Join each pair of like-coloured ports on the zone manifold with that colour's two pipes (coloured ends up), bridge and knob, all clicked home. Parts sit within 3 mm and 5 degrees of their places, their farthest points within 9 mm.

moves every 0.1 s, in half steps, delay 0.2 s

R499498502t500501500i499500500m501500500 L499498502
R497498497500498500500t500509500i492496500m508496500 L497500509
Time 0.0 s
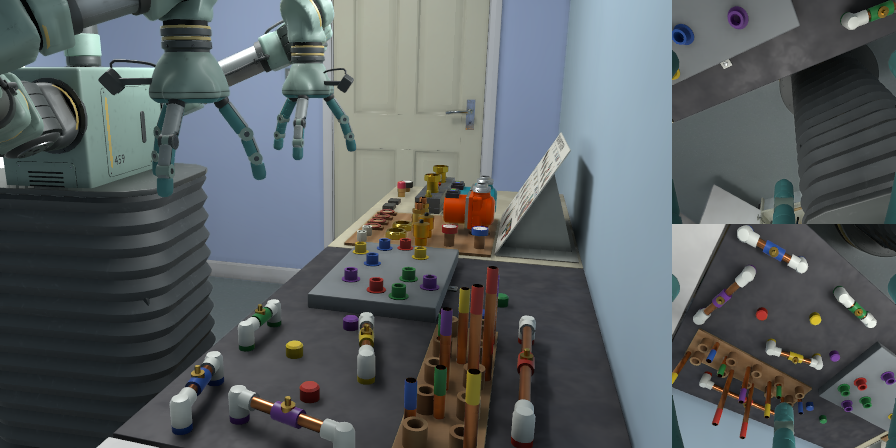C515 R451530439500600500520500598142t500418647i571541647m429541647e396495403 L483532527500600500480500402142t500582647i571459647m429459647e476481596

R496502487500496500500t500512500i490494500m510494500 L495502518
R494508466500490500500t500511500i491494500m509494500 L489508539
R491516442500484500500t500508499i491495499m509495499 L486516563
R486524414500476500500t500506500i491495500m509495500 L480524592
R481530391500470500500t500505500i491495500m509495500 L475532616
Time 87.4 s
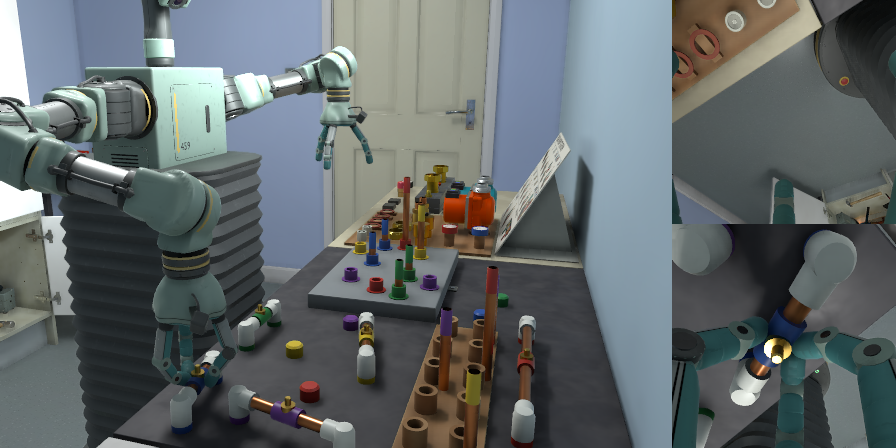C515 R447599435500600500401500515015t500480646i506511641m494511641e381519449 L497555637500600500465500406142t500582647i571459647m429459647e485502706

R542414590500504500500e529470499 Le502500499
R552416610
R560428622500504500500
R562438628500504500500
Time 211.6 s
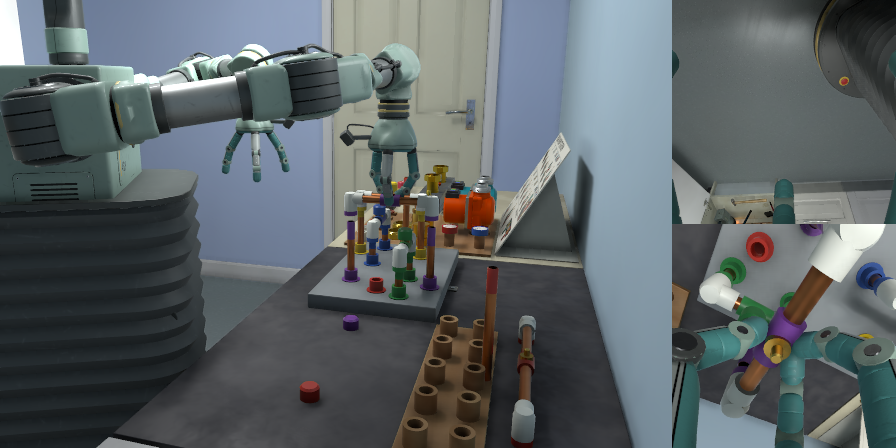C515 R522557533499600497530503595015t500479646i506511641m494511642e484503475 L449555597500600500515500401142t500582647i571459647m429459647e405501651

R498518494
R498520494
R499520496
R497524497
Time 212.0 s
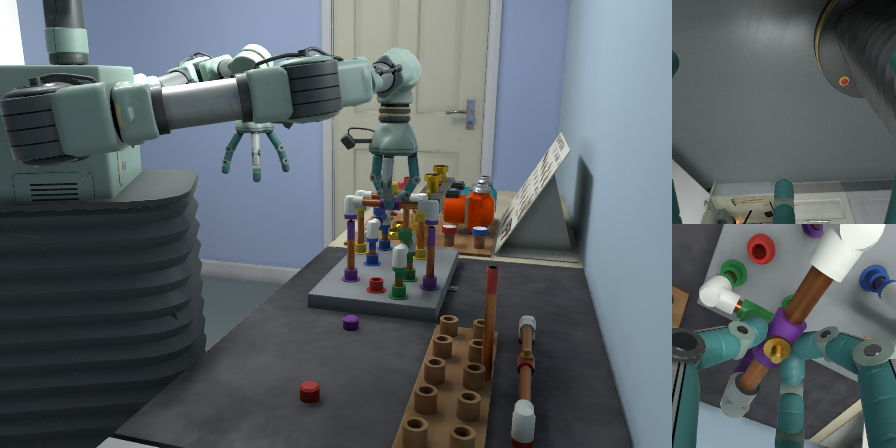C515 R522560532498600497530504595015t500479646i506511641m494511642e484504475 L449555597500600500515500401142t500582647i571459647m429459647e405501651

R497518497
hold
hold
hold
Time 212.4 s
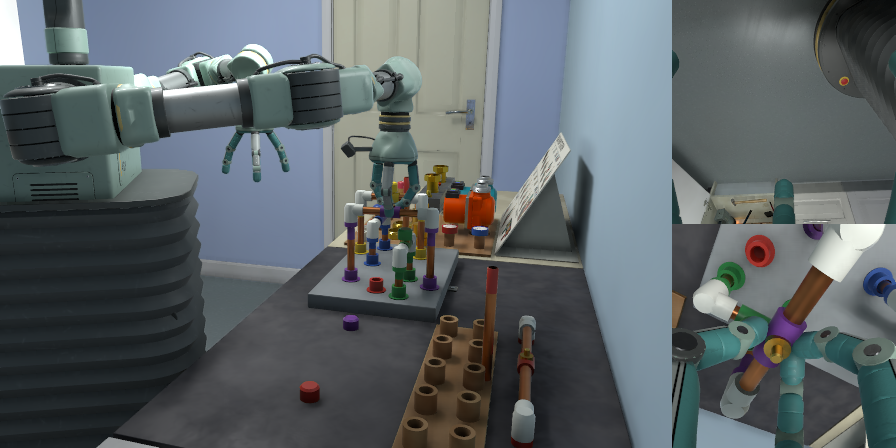C515 R522563532498600496530504595015t500479646i506511641m494511642e484507475 L449555597500600500515500401142t500582647i571459647m429459647e405501651

hold
R497506497t500529483i480481482m521481481
R497516497t500530482i479481480m522480479
R497526497
R498528499
R497528497
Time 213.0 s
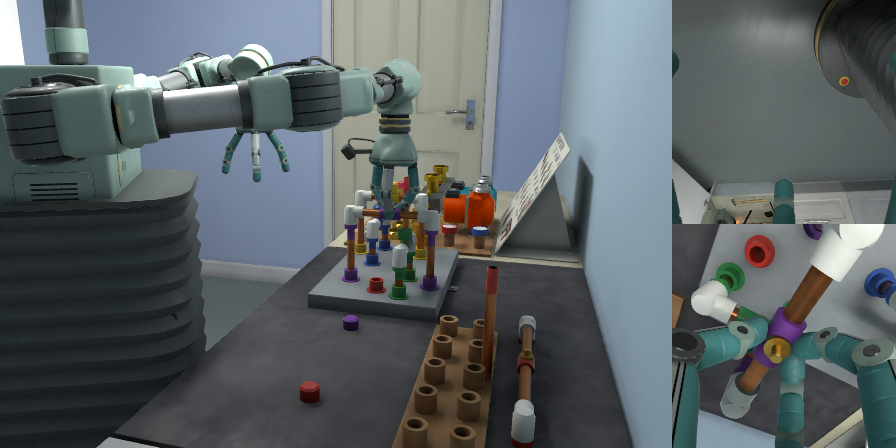C515 R522565532498600497530504595014t500480646i506511641m494511641e485508475 L449555597500600500515500401142t500582647i571459647m429459647e405501651

R497536497
R499536496
R499534498
R499522498499500502500
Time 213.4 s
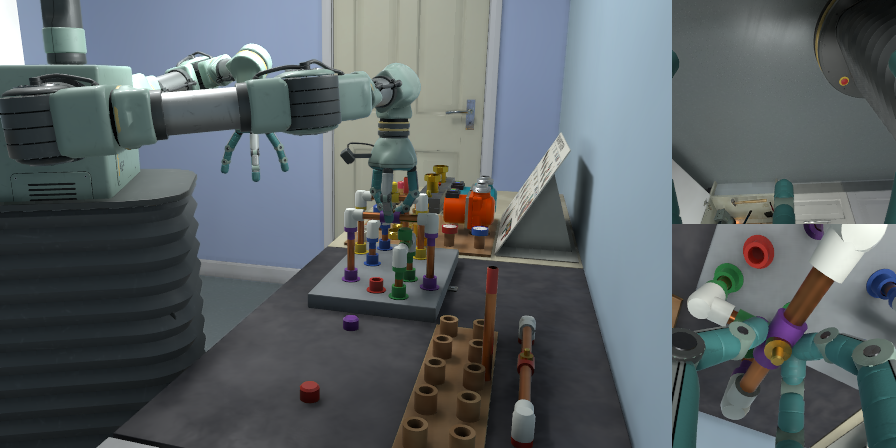C515 R522566532499600497530503595014t500480645i505511641m495511641e485509475 L448554597500600500515500401142t500582647i571459647m429459647e405501651

R498510499
R498500499
R498490499
R497488497m521480480
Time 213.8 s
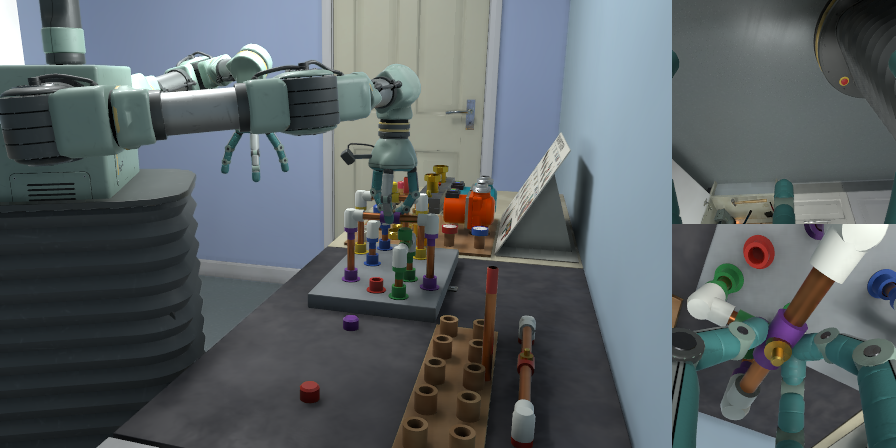C515 R522566532499600496530504595014t500480645i505511640m495511641e485509476 L448555597500600500515500401142t500582647i571459647m429459647e406501651

hold
hold
hold
R498492499t500527485i481485484m520484483
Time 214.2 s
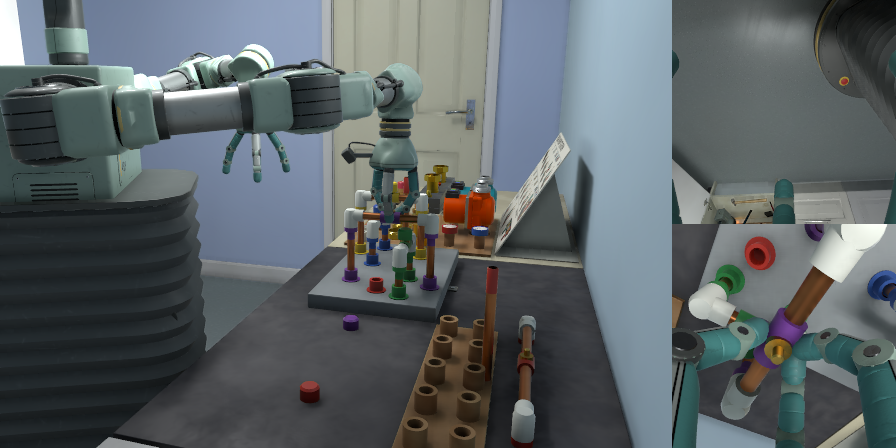C515 R522566532498600496530505595014t500480645i505512641m495511641e485509476 L449555597500600500515500401142t500582647i571459647m429459647e405501651

Rt500513493i494493495m506492494
R498494499t500497500i511503504m489503503
R498492499t500491501i517506505m483506505
R498478499t500491501i517506505m482507505
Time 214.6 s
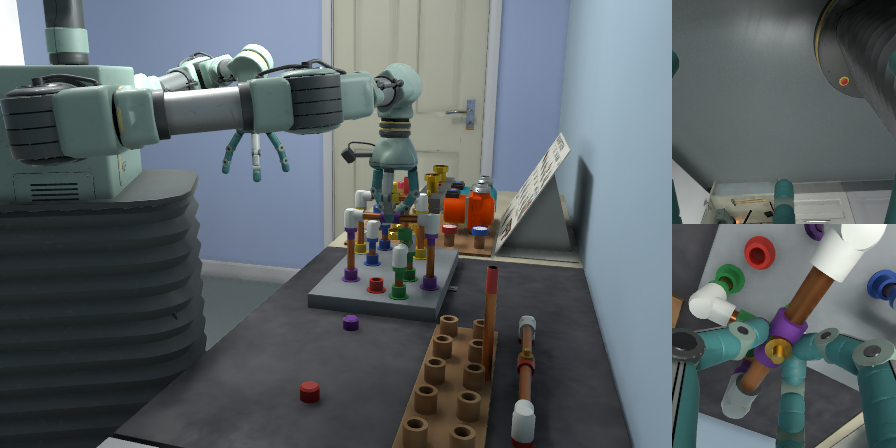C515 R522566532498600496530504595015t500480645i506512641m494512642e485509475 L449555597500600500515500401142t500582647i571459647m429459647e405501651

R498462492t500497501i508498503m491498503
R506438471t500509498i492490497m508490497
R514426442502502499500t500502500i500496500m500496500
R525438403t500501500i499498500m501498500
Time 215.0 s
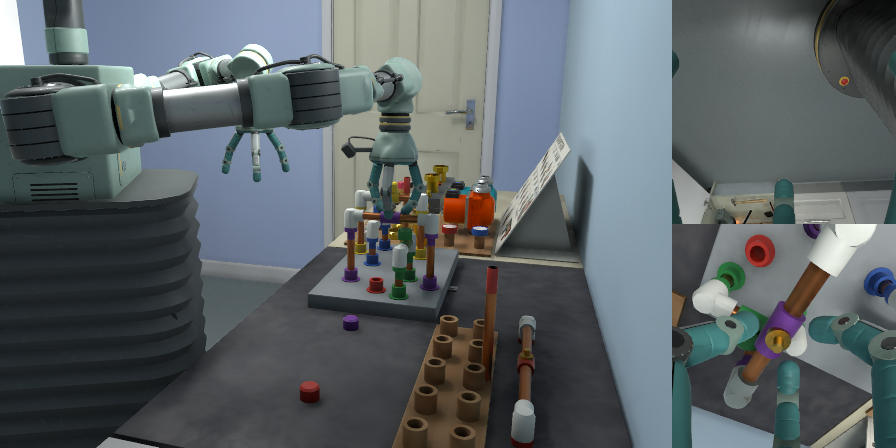C515 R523562532498600496530504595037t500472646i521515646m478515646e484507475 L449555597500600500515500401142t500582647i571459647m429459647e405501651

R535460374502504499500t500510496i488493494m512493494
R540484356t500502501i501501501m499501501
R544494349502504499500t500505498i493496497m507496497
R543498347t500495503i508504504m492504504
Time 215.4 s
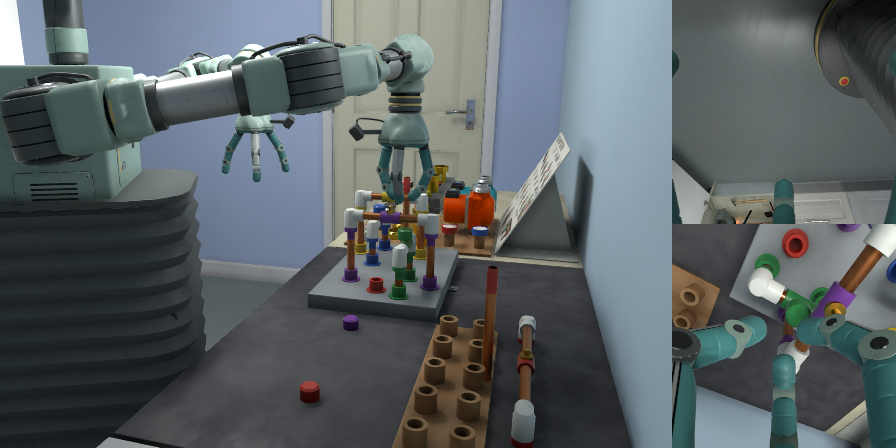C515 R527554518498600497532503595017t500481644i513508643m487508643e485501466 L449555597500600500515500401142t500582647i571459647m429459647e405501651

R543500347
R543502347501502498500
R544504349i503502501
R543506347501504498500m499501500
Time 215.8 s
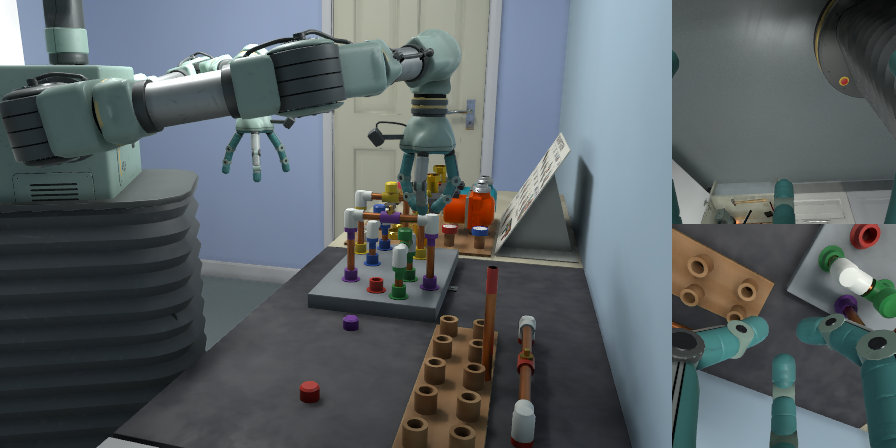C515 R534554495499600498533502594026t500478646i518510646m482510646e485500448 L449555597500600500515500401142t500582647i571459647m429459647e405501651

R544506349502504499500
R542508349502504499500
R542510351
R538514365
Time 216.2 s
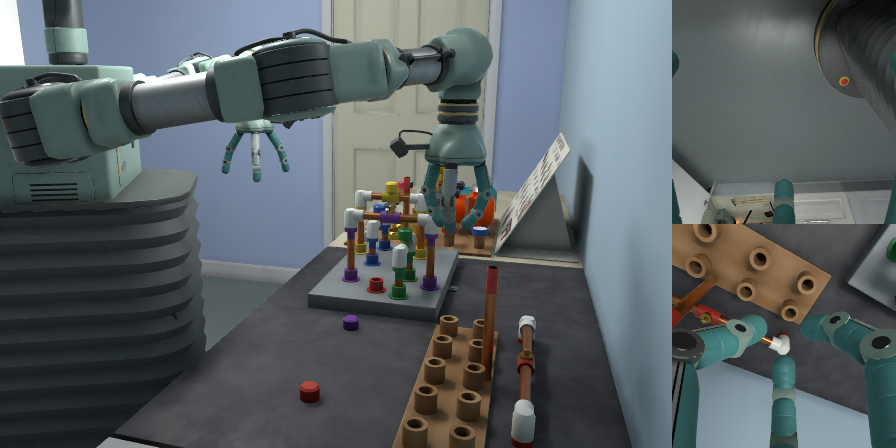C515 R541555472499600499535501594029t500478647i519511647m480511647e482501435 L449555597500600500515500401142t500582647i571459647m429459647e405501651

R531516384499502498500
R522518416
R514516443499502498500
R505510469
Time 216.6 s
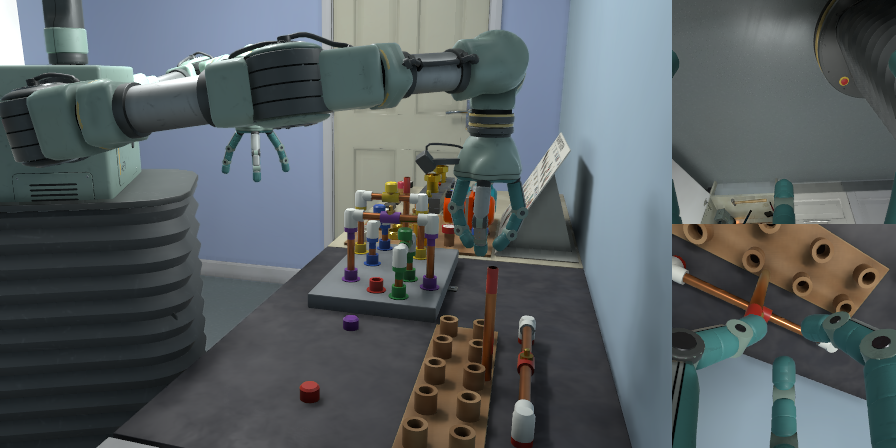C515 R548557451499600500535500593029t500478647i519511647m480511647e481502429 L449555597500600500515500401142t500582647i571459647m429459647e405501651

hold
hold
hold
hold
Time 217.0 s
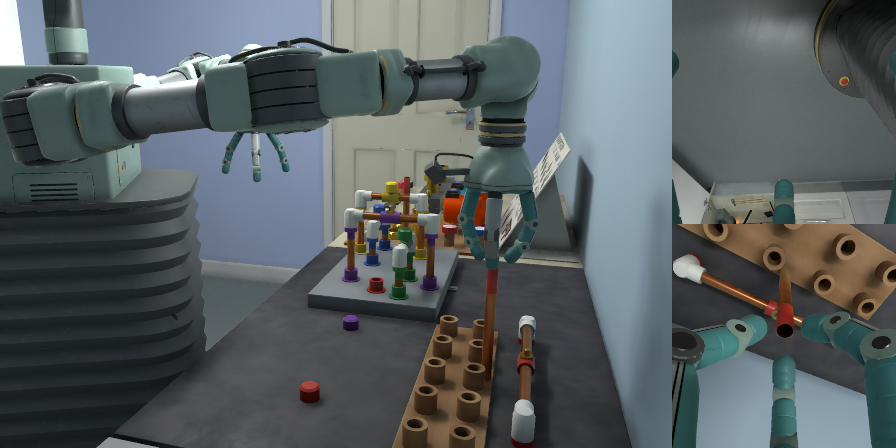C515 R549559446500600500536500593029t500478647i519511647m480511647e481504428 L449555597500600500515500401142t500582647i571459647m429459647e405501651

hold
hold
R496498501
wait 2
R496510501502502499500
R496524501502502501500
R496536501
R498538499t500505500i496498500m504498500
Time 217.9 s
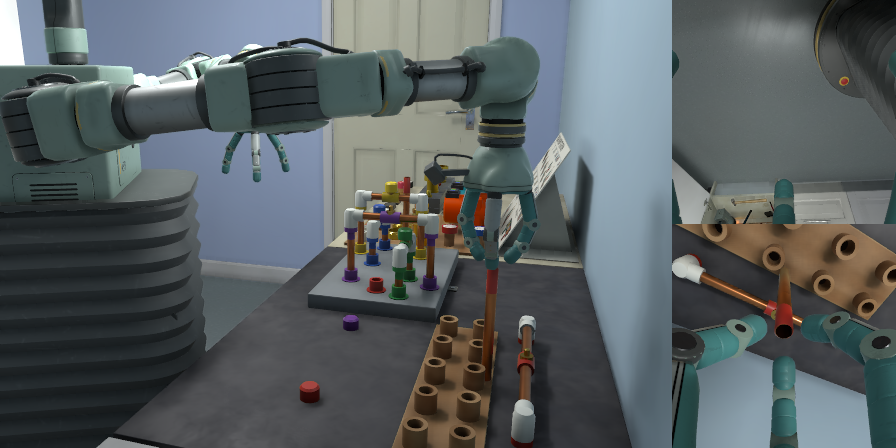C515 R549560446500600500536500593029t500478647i519511647m480511647e481504428 L449555597500600500515500401142t500582647i571459647m429459647e405501651

R498530501i491495500m509495500
R496520499t500506500i495497500
R496510499t500506500i495497500m505497500
Rt500505500i497498500m503498500
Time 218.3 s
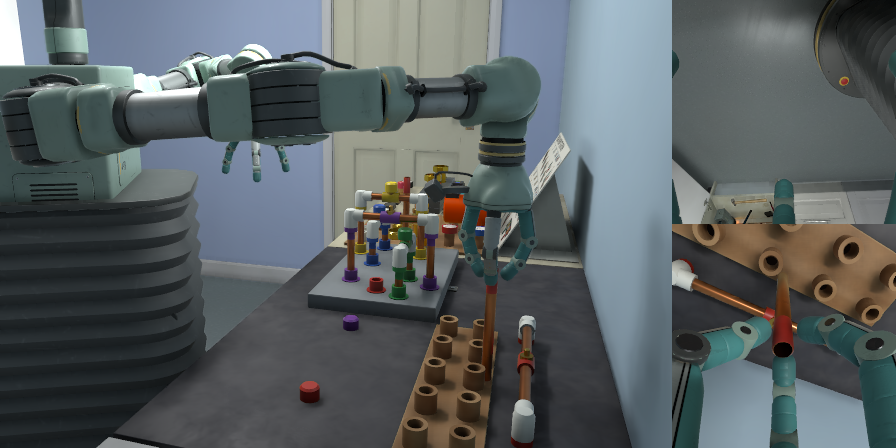C515 R549566446499600501537500593019t500482647i515509647m485509647e481507427 L449555597500600500515500401142t500582647i571459647m429459647e405501651

Rt500504498i494496497m505497497
Rt500507496i489494494m510494494
Rt500509495i486492492m514492492
hold
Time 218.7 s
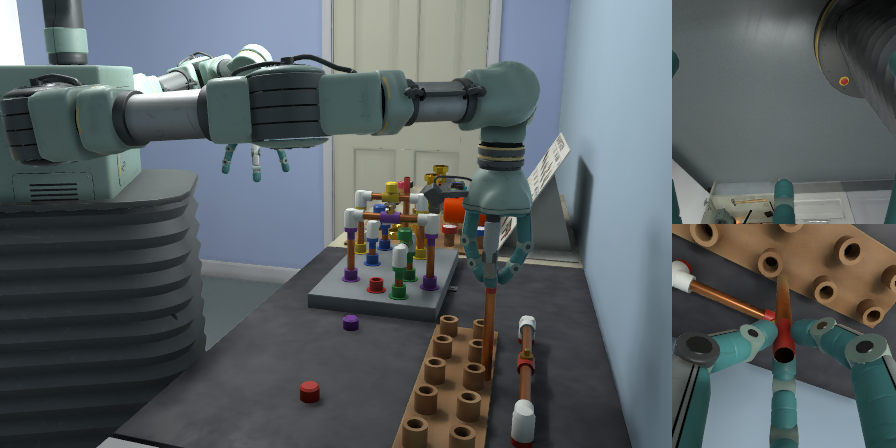C515 R549567446499600501537500593011t500486647i512507647m489506646e481508427 L449555597500600500515500401142t500582647i571459647m429459647e405501651

hold
R494480502t500509495
R494462506
R487428521
R479400540
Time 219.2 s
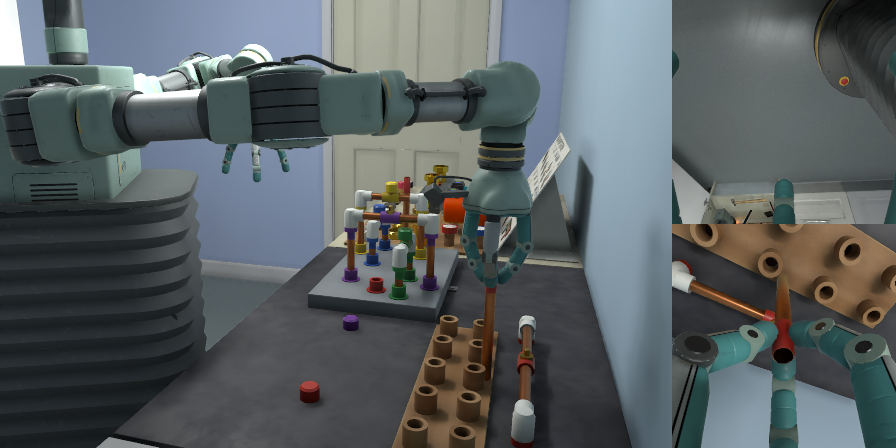C515 R549566446499600501537500593009t500486646i511506646m490506646e481508427 L449555597500600500515500401142t500582647i571459647m429459647e405501651

R465386565
R455386587
R447398606
R442412618
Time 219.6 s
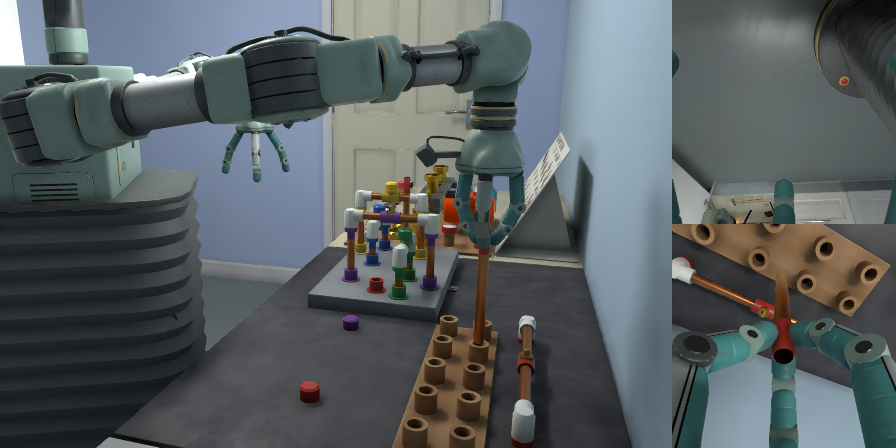C515 R546552453500600501537500593009t500486646i511506646m490506646e480501428 L449555596500600500515500401142t500582647i571459647m429459647e405501651

R438426626
R435438631
R433450636
R431460638
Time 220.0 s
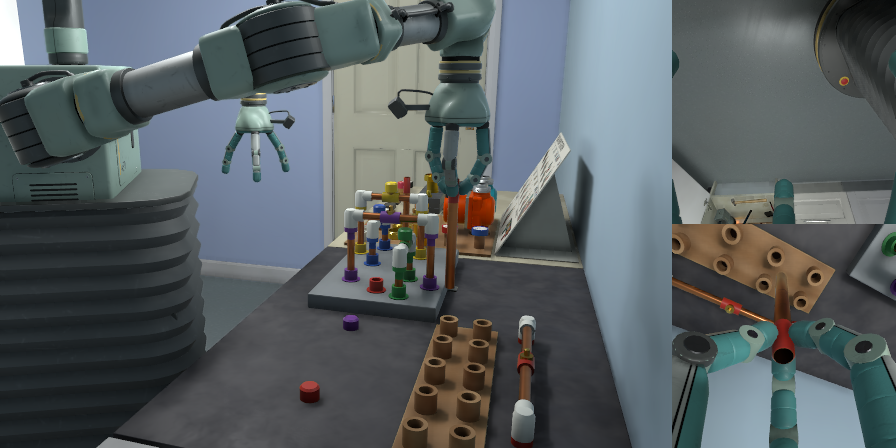C515 R538539471500600500537500593009t500486646i511506646m490506646e479492432 L449555597500600500515500401142t500582647i571459647m429459647e405501651

R432470640
R432478640
R432492640
R433508637
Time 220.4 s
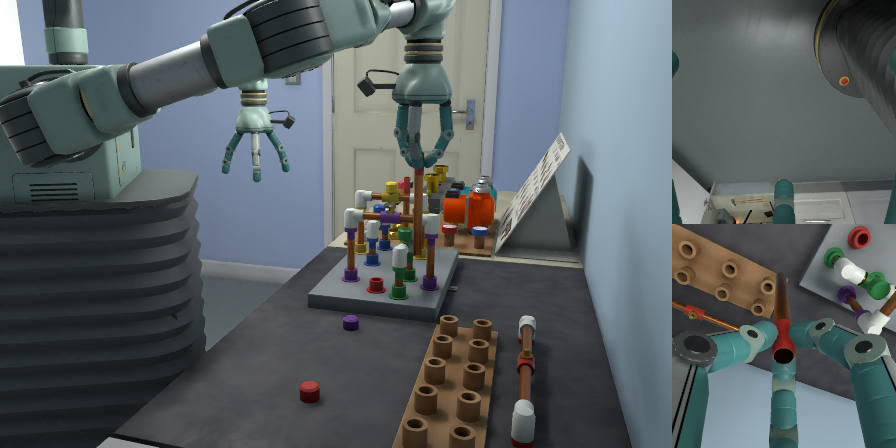C515 R528533493500600500537500593009t500486646i511506646m490506646e480487440 L449555597500600500515500401142t500582647i571459647m429459647e405501651

R440542625
R449572606e520562567
R461594572
R475598543502498499500
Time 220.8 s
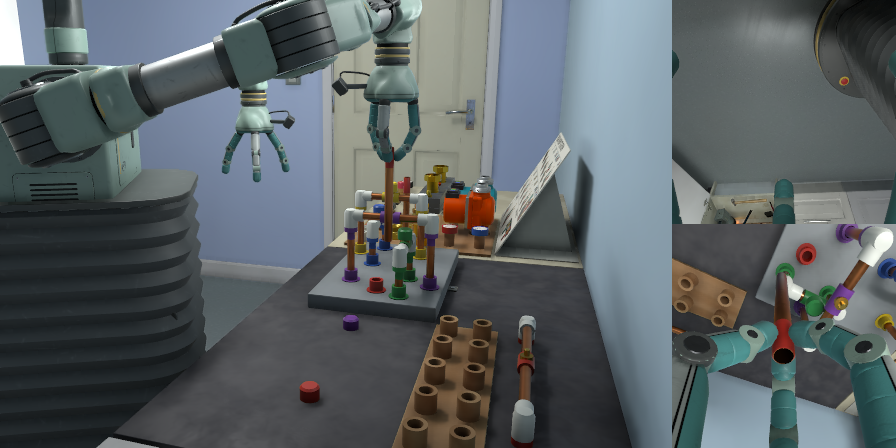C515 R518535514500600500537500593009t500486646i511506646m490506646e482488453 L449555597500600500515500401142t500582647i571459647m429459647e405501651

R487582519
R494558506
R496532499
hold
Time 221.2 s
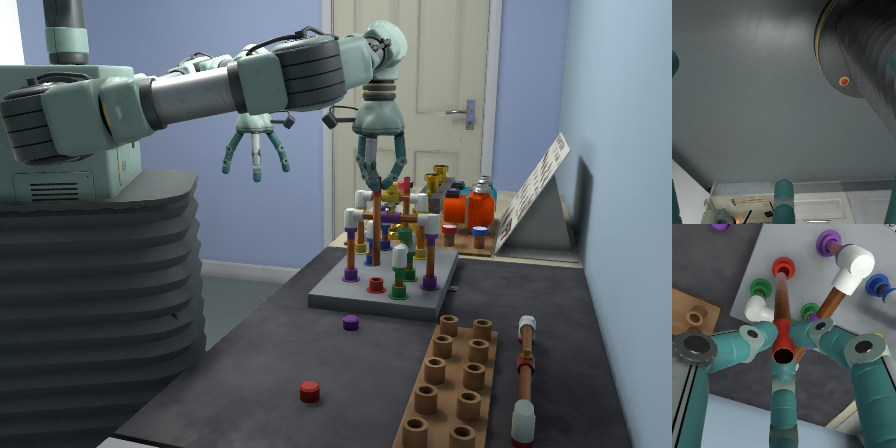C515 R515550522500600500536500593009t500486646i511506646m490506646e485499458 L449555597500600500515500401142t500582647i571459647m429459647e405501651

hold
hold
hold
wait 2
R500496494
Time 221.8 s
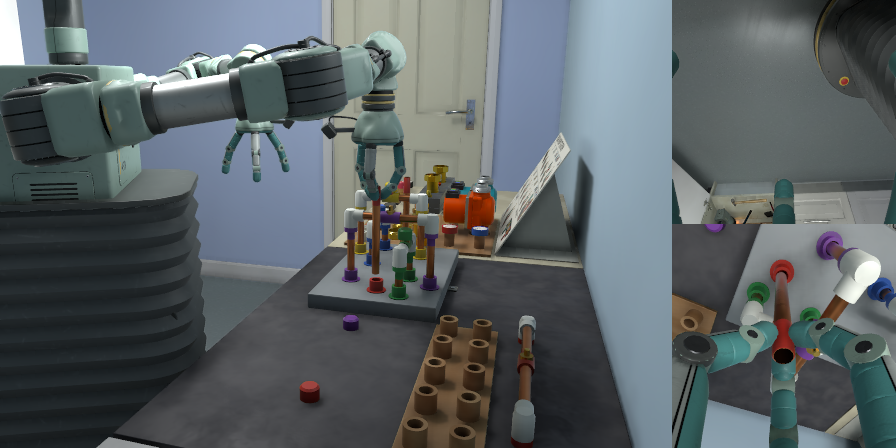C515 R514553522500600501536499593009t500486646i511506646m490506646e486502458 L449555597500600500515500401142t500582647i571459647m429459647e405501651

hold
hold
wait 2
R498506499
R498514499502500499500
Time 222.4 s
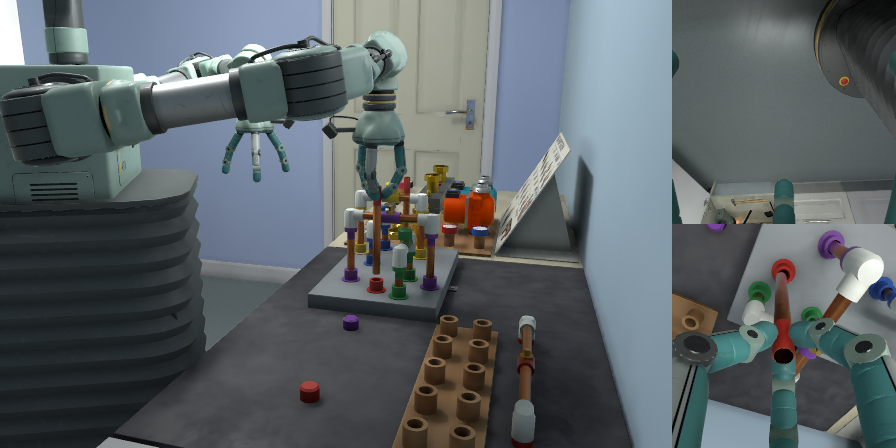C515 R515553522500600501536500593009t500486646i511506646m490506646e486502457 L449555597500600500515500401142t500582647i571459647m429459647e405501651

R498520499
R499520498
R499518498502500499500
R498518499
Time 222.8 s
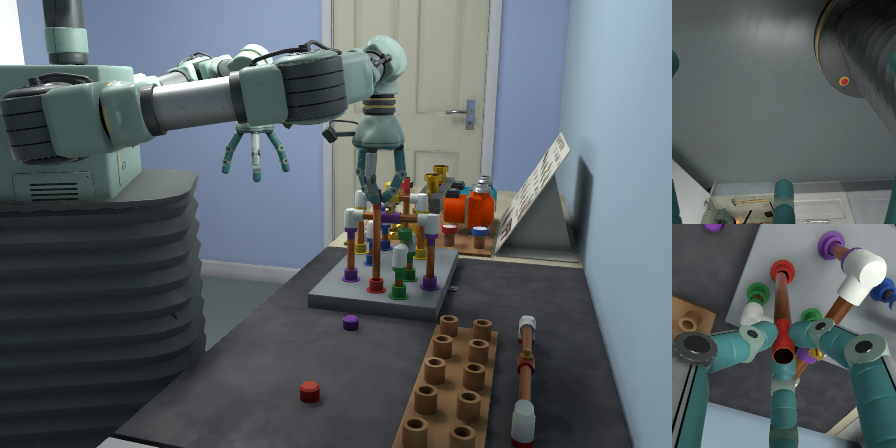C515 R515555522500600501536499593009t500486646i511506646m490506646e486503457 L449555597500600500515500401142t500582647i571459647m429459647e405501651

R498512499t500508496i487492492m513493492
hold
hold
hold
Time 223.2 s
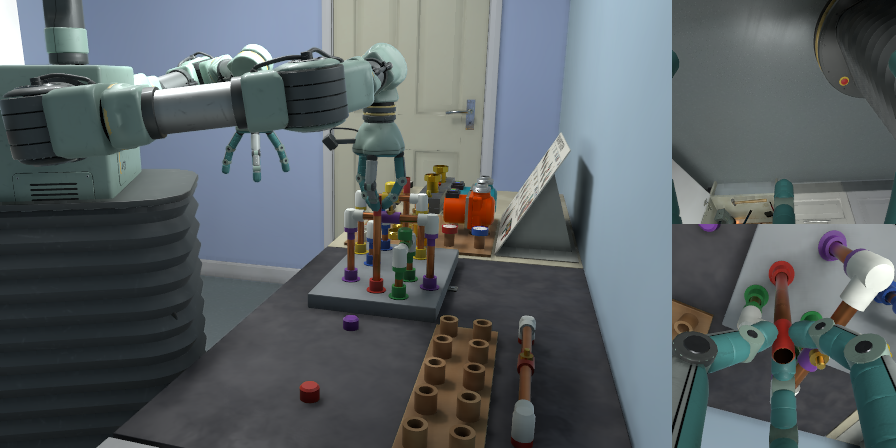C515 R515558522500600502536498593009t500486646i511506646m490506646e486506457 L449555597500600500515500401142t500582647i571459647m429459647e405501651

R497510497t500511495i484491490m515491491
R497522497t500518490i477487483m523487483
R497532497t500519490i475486482m524487482
R497536497
R498534499t500518490i476487483m523487483
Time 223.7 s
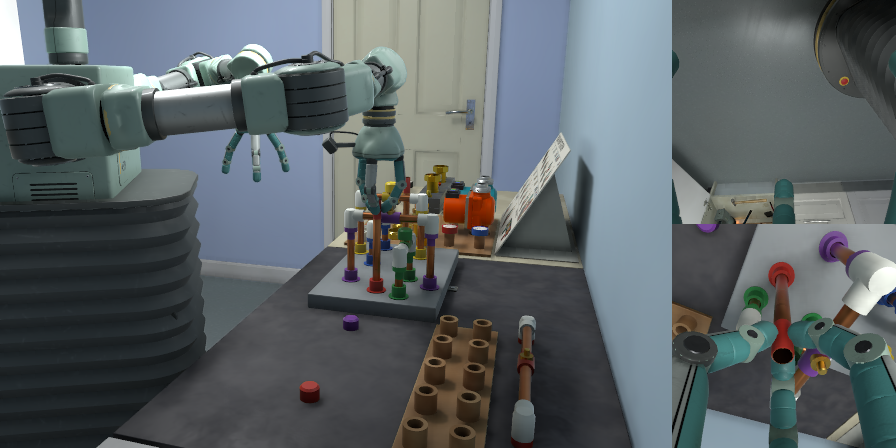C515 R515560522500600502536498593008t500486646i511505646m490505646e486507456 L449555597500600500515500401142t500582647i571459647m429459647e405501651

R497540497
R499540496t500519489i475486482m524487483
Rt500520488i474485480m526486481
R501526496t500521487i472484478m527485479
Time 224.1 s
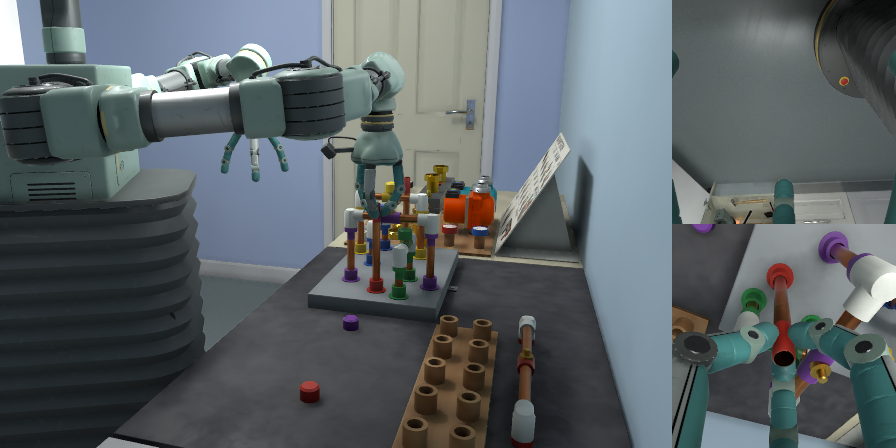C515 R514562522501600503536497593008t500487645i510506645m490505645e486509456 L448554597500600500515500401142t500582647i571459647m429459647e405501651

R499514496t500523486i471483476m529483477
R499502496t500524484i469482474m531483474
R497492497t500525484i468482473m531482473
R497492497
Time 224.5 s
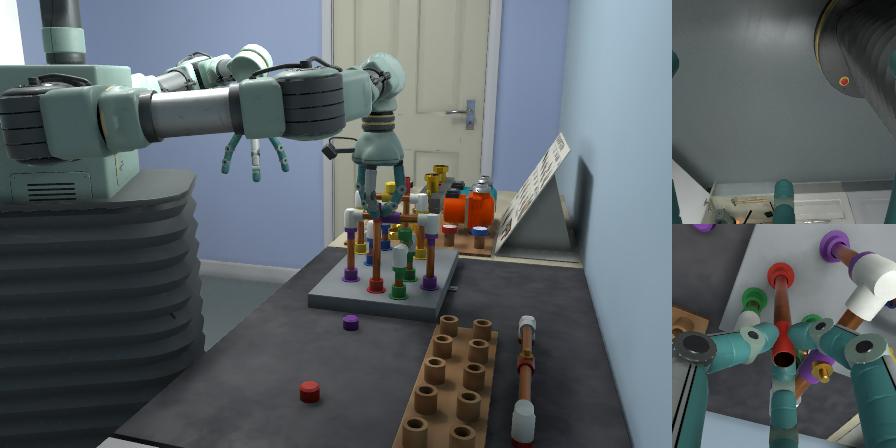C515 R515562522501600502536498593007t500487645i510506645m490505645e486509456 L449555597500600500514500401142t500582647i571459647m429459647e406501651

R497492497
hold
hold
R498494499t500520489i474485481m525486482
